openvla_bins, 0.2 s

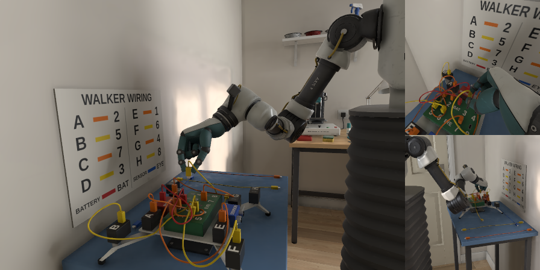R -30 77 573, -17 93 -33, -98 -11 18, 0, tips 15 38 124, 16 60 125, 7 45 63, -10 42 56, -22 42 51. Base. Camera 324, -4 -99 -16

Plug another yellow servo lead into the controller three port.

128 141 130 123 153 136 1 128 128 128 128 128 128 128 128 128 128 128 128 128 128 128 128 128 128
